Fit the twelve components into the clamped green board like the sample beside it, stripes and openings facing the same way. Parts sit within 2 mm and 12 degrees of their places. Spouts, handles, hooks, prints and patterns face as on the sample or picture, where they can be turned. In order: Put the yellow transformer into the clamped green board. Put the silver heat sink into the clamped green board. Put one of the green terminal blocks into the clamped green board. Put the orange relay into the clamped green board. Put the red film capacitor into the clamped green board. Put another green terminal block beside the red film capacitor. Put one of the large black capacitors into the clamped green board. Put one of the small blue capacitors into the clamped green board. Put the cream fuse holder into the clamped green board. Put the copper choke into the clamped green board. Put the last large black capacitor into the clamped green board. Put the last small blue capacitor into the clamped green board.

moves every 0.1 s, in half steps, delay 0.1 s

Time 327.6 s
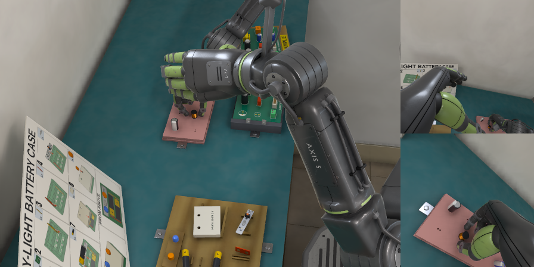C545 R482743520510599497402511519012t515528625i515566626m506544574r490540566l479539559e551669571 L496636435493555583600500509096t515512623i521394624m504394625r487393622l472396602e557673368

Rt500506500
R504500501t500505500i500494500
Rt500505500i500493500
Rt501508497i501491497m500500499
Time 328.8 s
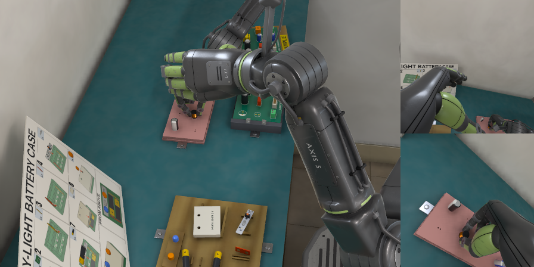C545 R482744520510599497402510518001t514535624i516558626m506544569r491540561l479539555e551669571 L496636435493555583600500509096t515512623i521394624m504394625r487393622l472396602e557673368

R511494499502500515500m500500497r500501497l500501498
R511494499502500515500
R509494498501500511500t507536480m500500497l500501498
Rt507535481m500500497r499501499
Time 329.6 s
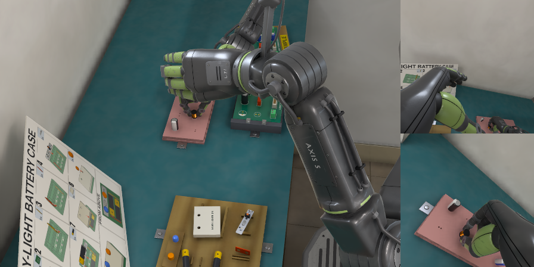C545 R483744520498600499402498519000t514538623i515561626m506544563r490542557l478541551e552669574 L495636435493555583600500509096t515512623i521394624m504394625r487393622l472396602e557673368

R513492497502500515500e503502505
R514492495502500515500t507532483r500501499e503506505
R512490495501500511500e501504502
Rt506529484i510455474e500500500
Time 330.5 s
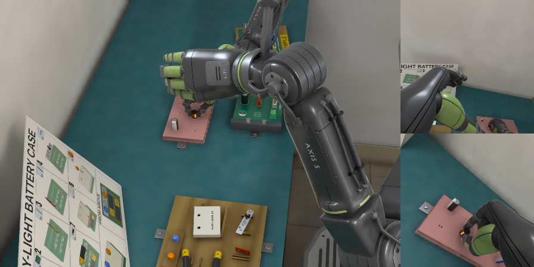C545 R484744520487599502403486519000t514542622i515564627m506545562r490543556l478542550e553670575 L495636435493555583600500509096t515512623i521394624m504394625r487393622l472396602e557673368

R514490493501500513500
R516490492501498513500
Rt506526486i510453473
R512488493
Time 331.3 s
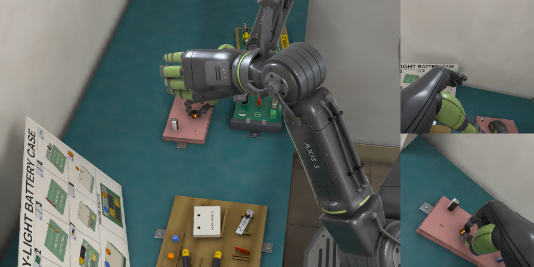C545 R485744519478598503404478518000t514544621i515567627m506545562r490543556l478542550e554672576 L495636435493555583600500509096t515512623i521394624m504394625r487393622l472396602e557673368

R514486493501500504500
R515486491
R515486491499498504500
hold
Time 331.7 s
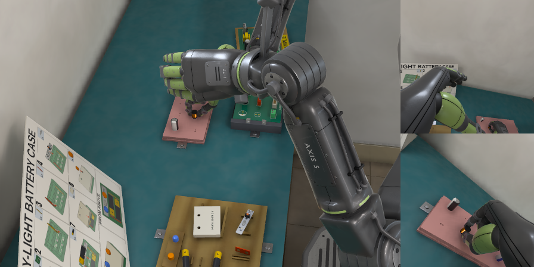C545 R485745519477597504405477519000t514546621i515569627m506545562r490543556l478542550e554673576 L495636435493555583600499509096t515512623i521394624m504394625r487393622l472396602e557673368

hold
Rt506526484
hold
hold
R515486491500498502500
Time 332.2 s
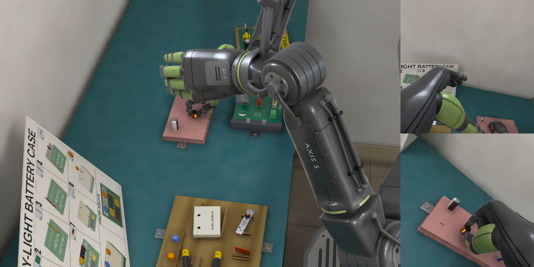C545 R486745519476597504405476519000t514547621i514570627m506545562r490543556l478542550e554673576 L495636435493555583600500509096t515512623i521394624m504394625r487393622l472396602e557673368

R515486491499498504500
R516486492e497492497
R516486492
R515486491500500502500
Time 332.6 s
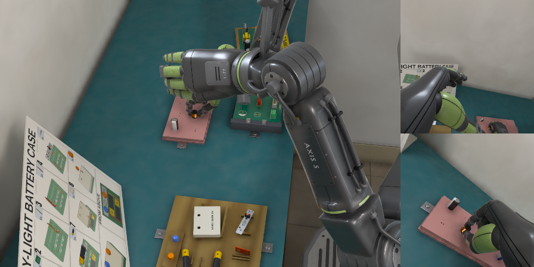C545 R486745519475597504405475518000t514549620i514571627m506545562r490543556l478542550e554673576 L495636435493555583600499509096t515512623i521394624m504394625r487393622l472396602e557673368

R515486491
hold
hold
R515486489500498502500
hold
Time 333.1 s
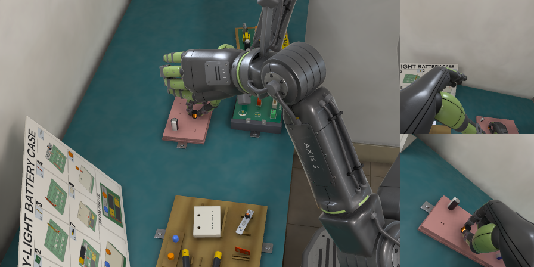C545 R486745519475597504405474519000t514549620i514571627m506545562r490543556l478542550e554673576 L495636435493555583600499509096t515512623i521394624m504394625r487393622l472396602e557673368

R517488490500498502500
Ri511447473
hold
hold
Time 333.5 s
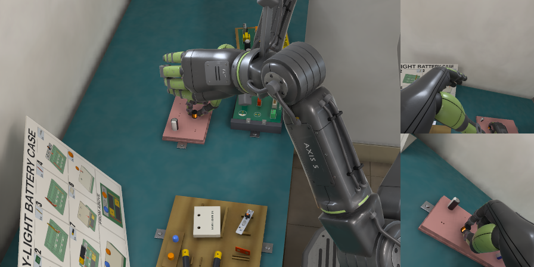C545 R486745519474596504405473519000t514550620i514572627m506545562r490543556l478542550e554673576 L495636435493555583600499509096t515512623i521394624m504394625r487393622l472396602e557673368

R517488490500498502500
R517488488499498504500
Rt505522485
R517488488499498504500
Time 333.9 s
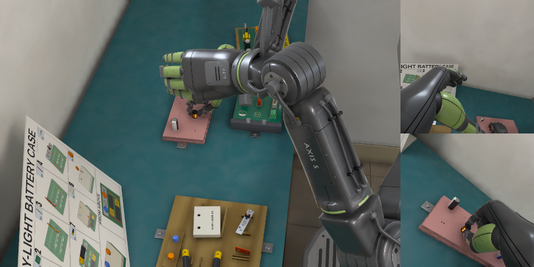C545 R487745519473596505406473519000t514551619i514573627m506545562r490543556l478542550e554673576 L495636435493555583600499509096t515512623i521394624m504394625r487393622l472396602e557673368

hold
hold
Rt505520487
hold
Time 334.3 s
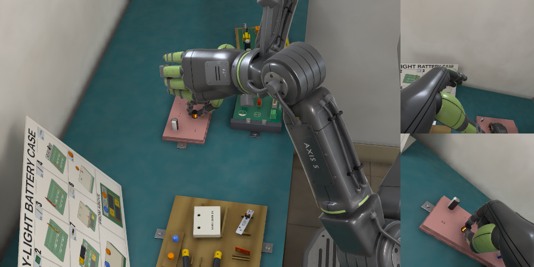C545 R487745519472596505406471519000t514552618i514574627m506545562r490543556l478542550e554674576 L495636435493555583600499509096t515512623i521394624m504394625r487393622l472396602e557673368

hold
hold
hold
hold
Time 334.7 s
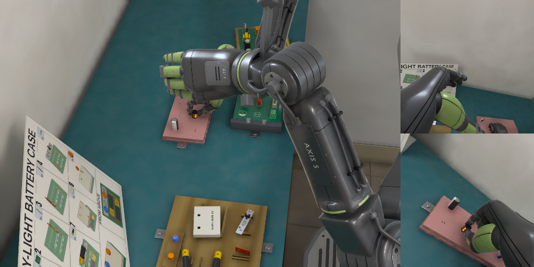C545 R487745519472596505406471519000t514552618i514574627m506545562r490543556l478542550e554674576 L495636435493555583600499509096t515512623i521394624m504394625r487393622l472396602e557673368

hold
hold
hold
hold
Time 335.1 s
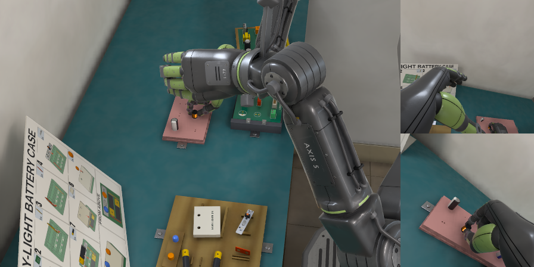C545 R487745519472596505406471519000t514552618i514574627m506545562r490543556l478542550e554674576 L495636435493555583600499509096t515512623i521394624m504394625r487393622l472396602e557673368

hold
hold
hold
hold
hold
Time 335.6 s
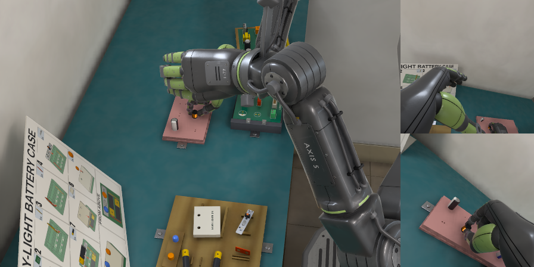C545 R487745519472596505406471519000t514552619i514574627m506545562r490543556l478542550e554674576 L495636435493555583600499509096t515512623i521394624m504394625r487393622l472396602e557673368

hold
hold
hold
hold
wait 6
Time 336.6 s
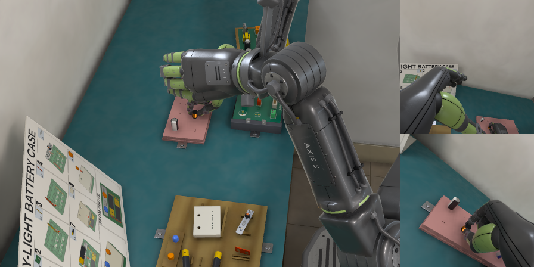C545 R487745519472596505406471519000t514552619i514574627m506545562r490543556l478542550e554674576 L495636435493555583600499509096t515512623i521394624m504394625r487393622l472396602e557673368

hold
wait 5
R515488489501496504500
R517488488500496508500
R519488488500498510500
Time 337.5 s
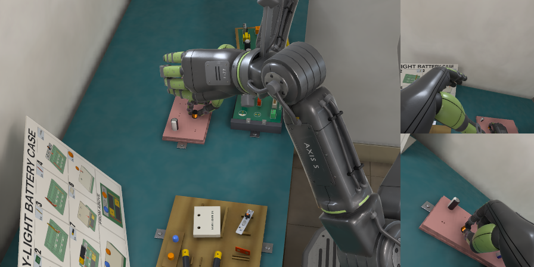C545 R487745519471595505406470518000t514552619i514574627m506545562r490543556l478542550e554674576 L495636435493555583600499509096t515512623i521394624m504394625r487393622l472396602e557673368

R520488486500498508500
hold
hold
R518486486499498504500
